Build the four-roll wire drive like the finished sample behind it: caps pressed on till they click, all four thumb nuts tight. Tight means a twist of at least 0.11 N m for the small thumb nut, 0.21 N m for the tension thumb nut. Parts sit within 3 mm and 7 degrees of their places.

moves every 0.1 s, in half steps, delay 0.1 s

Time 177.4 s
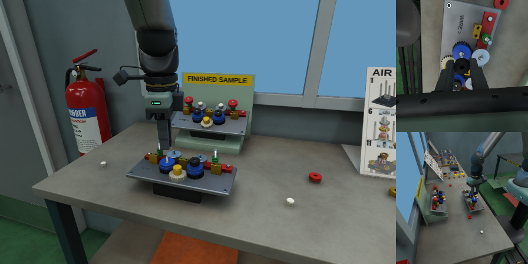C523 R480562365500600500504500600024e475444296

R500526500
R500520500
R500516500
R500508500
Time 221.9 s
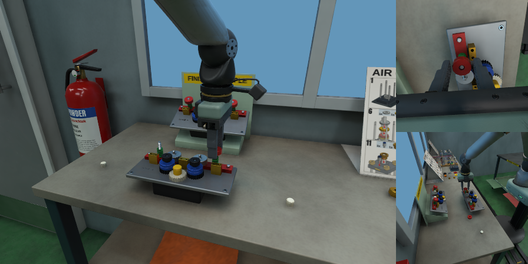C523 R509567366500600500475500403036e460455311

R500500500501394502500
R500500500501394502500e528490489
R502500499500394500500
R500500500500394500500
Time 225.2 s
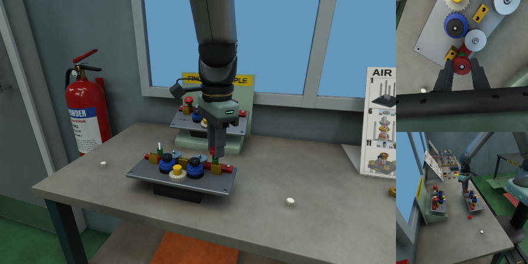C523 R509567366500600500471500596027e492450299

R500500500500606500500
R498500501500606500500e466500513
R498500501500606500500
R498500501500606500500
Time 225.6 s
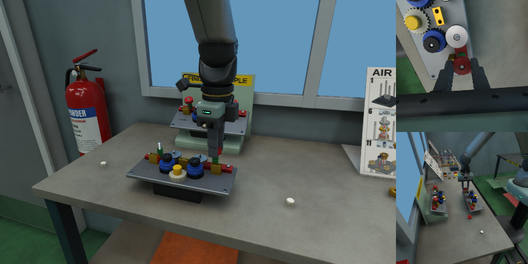C523 R509567366500600500550500586027e485449301

R500500500500606500500
R501500502500606500500
R501500502500606500500
R501500502500606500500
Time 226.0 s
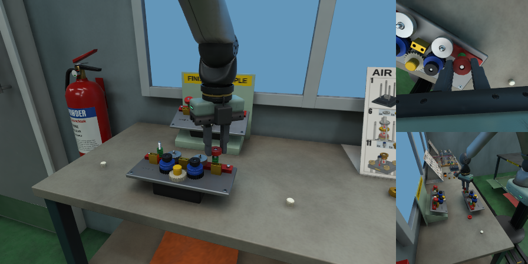C523 R509567366500600500598500522027e479450304

R501500502500606500500e465506515
R501500502500606500500
R501500502500606500500
R501500502500606500500
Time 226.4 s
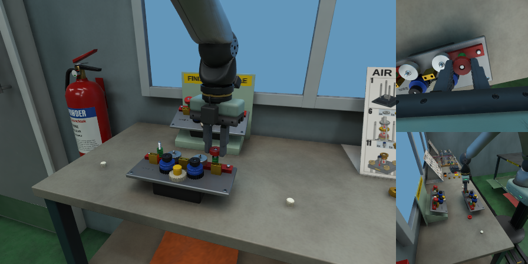C523 R509567366500600500583500444027e472451307

R501500502500606500500
R501500502500606500500
R501500502500606500500
R502500499500606500500
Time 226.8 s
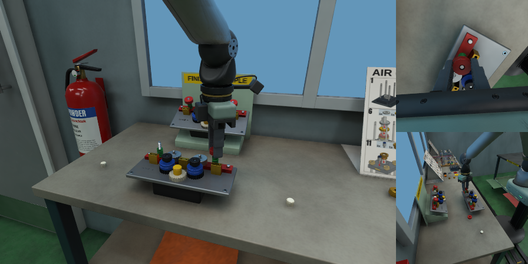C523 R509567366500600500515500401027e465453309

R502500499500606500500e461518518
R502500499500606500500
R500500500500606500500
R500500500500600500500
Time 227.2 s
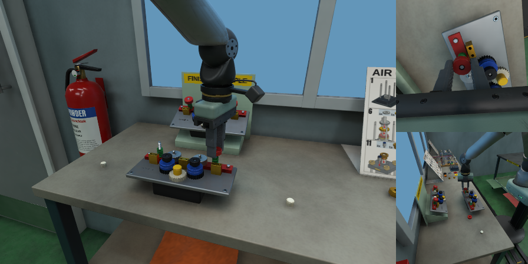C523 R509567366500600500438500421027e457456313

R500500500498574501500
R500500500498544501500
R500500500500520500500
hold
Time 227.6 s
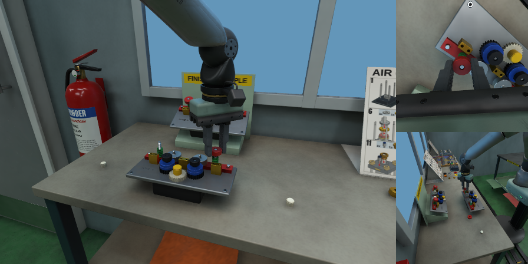C523 R509567366500600500409500460027e452460316

hold
R500500500500500500515
R500500500500500500509
hold
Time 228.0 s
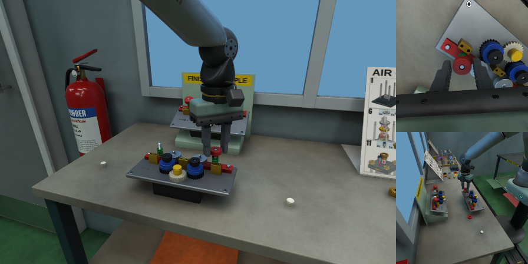C523 R509567366500600500408500461042e452460316

hold
R500500500500494500500
R500500500500466500500
R500500500500436500500
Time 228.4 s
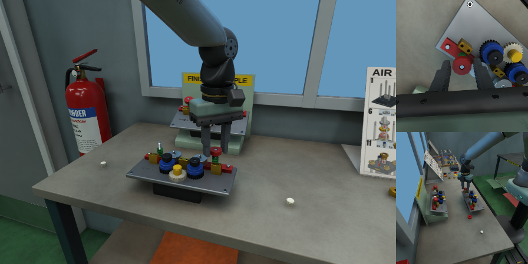C523 R509567366500600500410500455036e452460316

R502500499500414500500
R500500500500400500500
R500500500500394500500e529484486
R499500498500394500500
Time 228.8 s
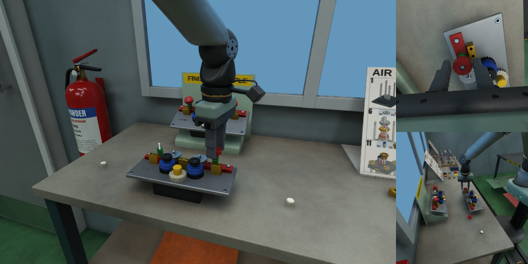C523 R509567366500600500459500409036e458456313

R500500500500394500500
R502500499500392500500
R500498500500394500500
R500500500500394500500
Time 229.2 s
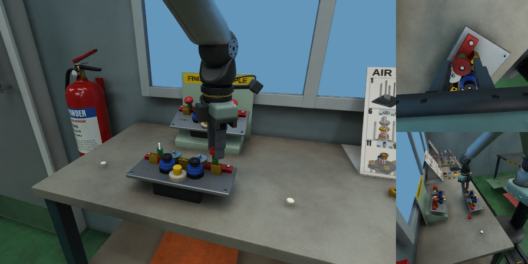C523 R509567366500600500540500408036e465453309

R500500500500394500500
R500500500500394500500
R500500500500394500500
R500500500500394500500e524496490
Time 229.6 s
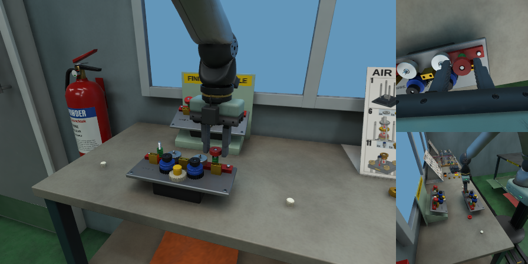C523 R509567366500600500594500466036e473451306

R500498500500392500500
R498500501500394500500
R502500499500394500500
R500500500500394500500
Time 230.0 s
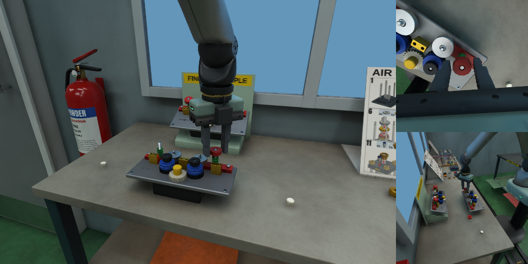C523 R509567366500600500589500546036e479450304

R500500500500394500500
R500500500500394500500
R500500500500394500500
R500500500500396500500
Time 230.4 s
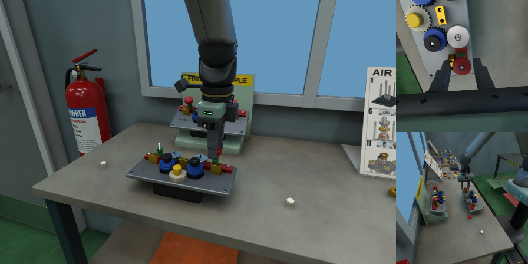C523 R509567366500600500526500597036e486450301

R500500500500406500500
R500500500500424500500e517502494
R500500500500456500500
hold
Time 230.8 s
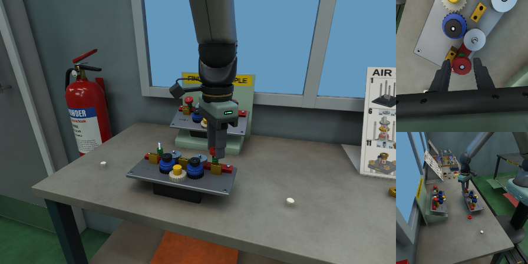C523 R509567366500600500463500593036e491450299

hold
R500502500500500500483
hold
hold
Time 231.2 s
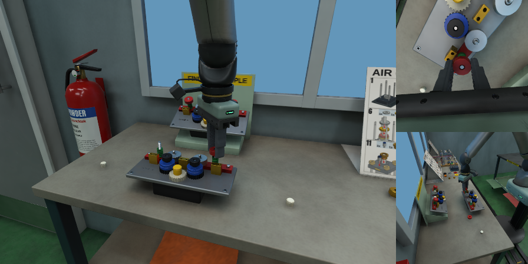C523 R509567366500600500460500592027e492450299

R500500500
R500500500501504502492
R500500500501514502500
R500500500500532500500
R500500500500564500500
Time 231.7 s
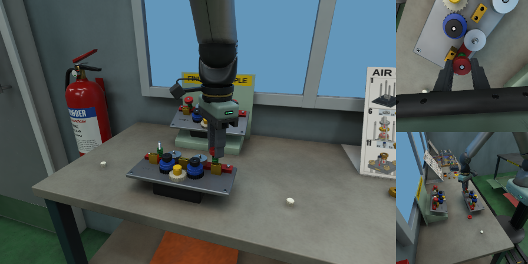C523 R509567366500600500468500595027e492450299

R500500500500592500500
R500500500500604500500
R500500500500606500500
R500500500500606500500
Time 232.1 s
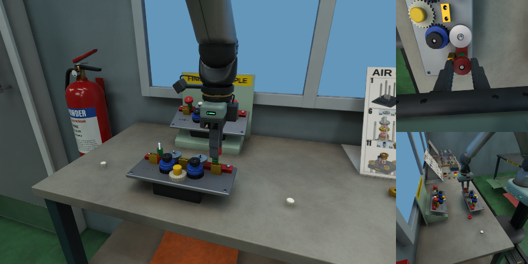C523 R509567366500600500536500593027e487450301

R500500500500604500500e465500515
R500500500500606500500
R501500502500606500500
R501500502500606500500
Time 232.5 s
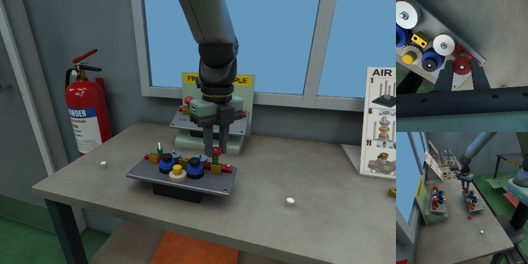C523 R509567366500600500593500537027e480450304

R501500502500606500500
R501500502500606500500
R501500502500606500500
R501500502500606500500
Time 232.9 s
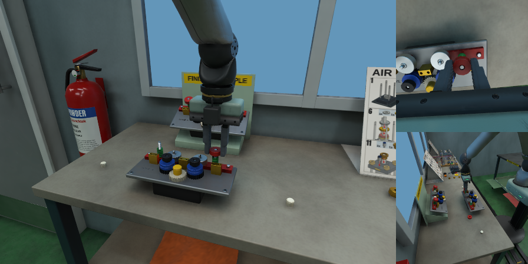C523 R509567366500600500591500458027e473451306

R501500502500606500500
R501500502500606500500
R501500502500606500500e463514518
R500500500500606500500
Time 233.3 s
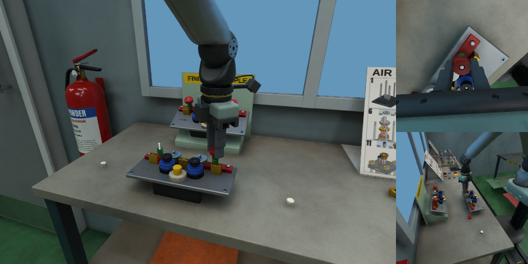C523 R509567366500600500530500405027e467452309

R500500500500606500500
R502500499500606500500
R502500499500606500500
R500500500500606500500
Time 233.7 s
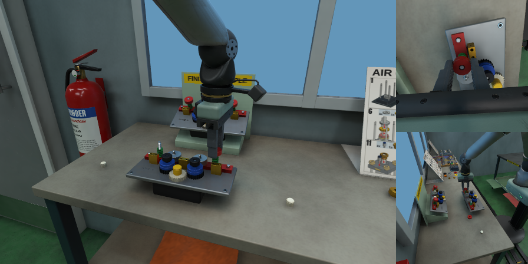C523 R509567366500600500451500413027e459455312

R500500500500606500500
R500500500500606500500e462528520
R500500500498600501500
R500500500498572501500
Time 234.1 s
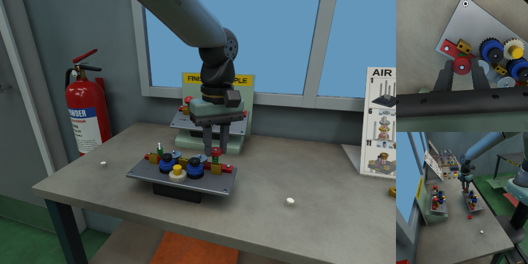C523 R509567366500600500403500476027e451460316

R500500500500542500500
R500500500500520500500
hold
hold
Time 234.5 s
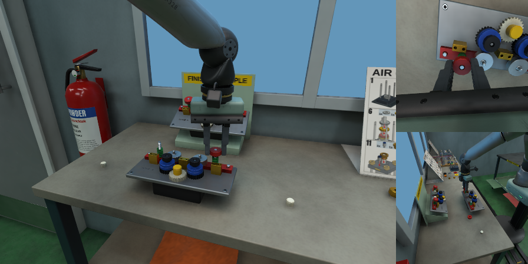C523 R509567366500600500400500505027e447463318

R500500500500500500515
R500500500500500500509
hold
hold
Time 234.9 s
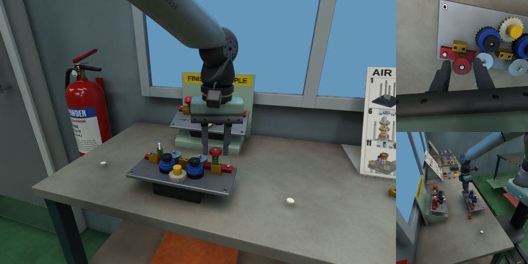C523 R509567366500600500400500505036e447463318

R500500500500496500500
R500500500500470500500
R500500500500440500500
R502500499500416500500
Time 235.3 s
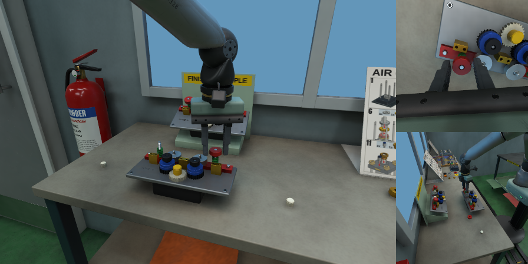C523 R509567366500600500401500488036e448462318

R500500500500400500500
R500500500500394500500
R500500500500392500500e529482484
R500500500500394500500
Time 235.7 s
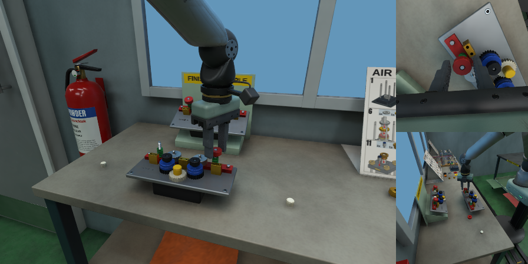C523 R509567366500600500437500423036e455458314

R500500500500394500500
R501500498500394500500
R500500500500394500500
R500500500500394500500
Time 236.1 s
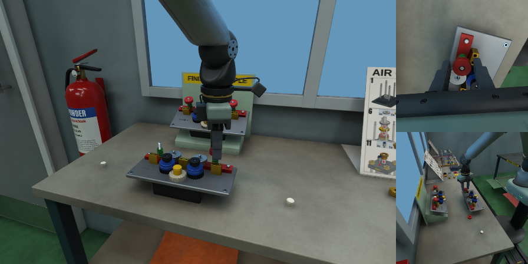C523 R509567366500600500514500401036e463454311

R500498500500394500500
R500498500501394502500
R500500500500394500500
R500502500500394500500e525494492
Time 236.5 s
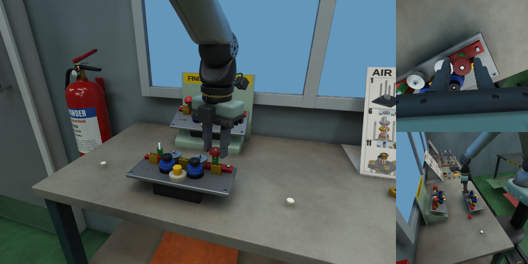C523 R509567366500600500582500443036e471451307

R498500501500394500500
R500498500500394500500
R502500499500394500500
R500500500500394500500
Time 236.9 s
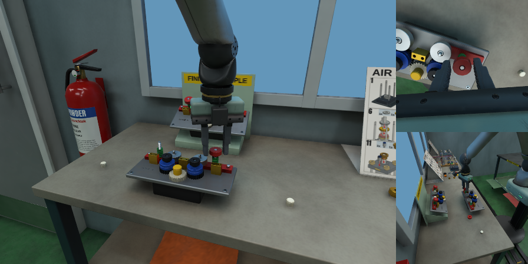C523 R509567366500600500598500521036e477450305

R500500500500392500500
R500500500500392500500
R500500500500394500500
R500500500500394500500
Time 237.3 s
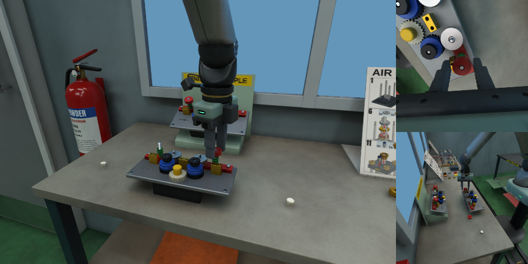C523 R509567366500600500550500586036e484450302

R500500500500394500500
R500500500500394500500e524502490
R500500500500396500500
R500500500501410502500
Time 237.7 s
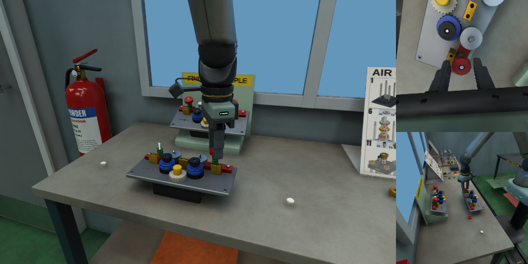C523 R509567366500600500471500596036e490450300

R500500500501428502500
R500500500500458500500
hold
hold
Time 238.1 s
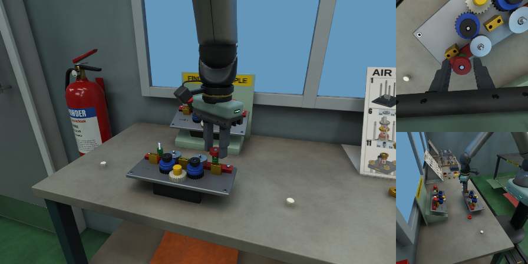C523 R509567366500600500432500574036e495451298

R499500498500502500483
hold
R500500500
hold
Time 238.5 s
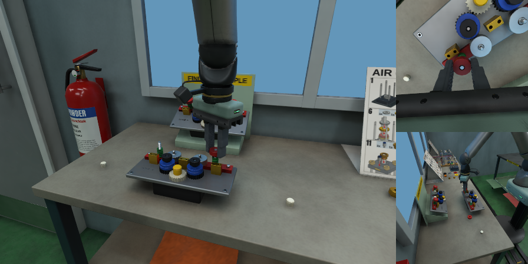C523 R509567366500600500433500574027e495450298

R500500500500502500500
R500500500500514500492
R500500500500530500500
R500500500500562500500
R500500500500592500500
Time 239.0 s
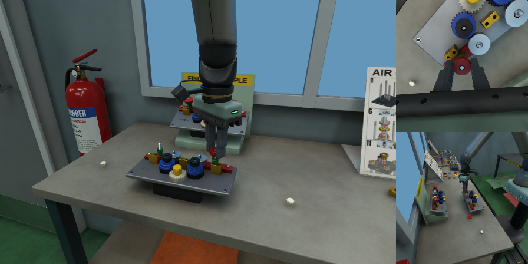C523 R509567366500600500447500585027e494450298

R500500500500604500500
R500500500500606500500
R500500500500606500500e465498515
R500500500500606500500
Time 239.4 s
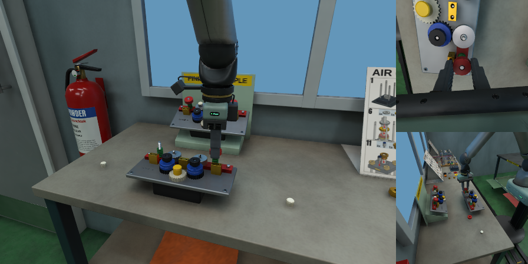C523 R509567366500600500524500597027e488450300

R500500500500606500500
R500500500500606500500
R500500500500606500500
R500500500498606501500
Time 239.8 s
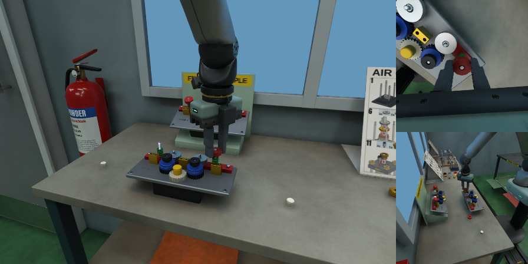C523 R509567366500600500587500548027e481450303

R500500500498606501500
R500500500500606500500
R500500500500606500500
R500500500500606500500e465510515
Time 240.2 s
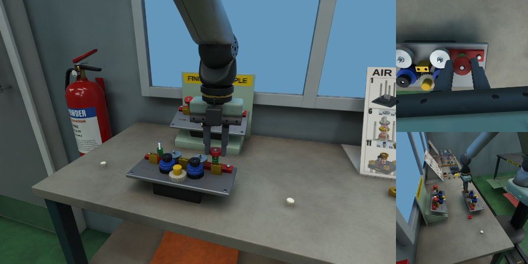C523 R509567366500600500595500469027e475450306

R500500500500606500500
R500500500498606501500
R500502500498606501500
R500502500500606500500
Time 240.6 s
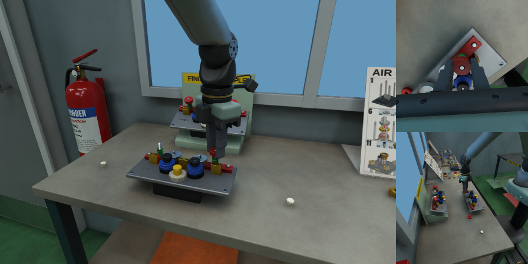C523 R509567366500600500542500409027e467452309

R500502500500606500500
R500500500500604500500
R500500500500604500500e461520518
R500502500500606500500
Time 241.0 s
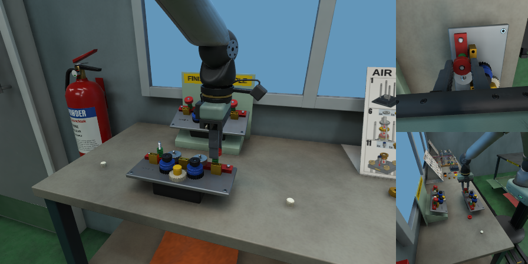C523 R509567366500600500463500407027e460455312

R500502500498606501500
R500502500498600501500
R500500500500574500500
R500500500500544500500
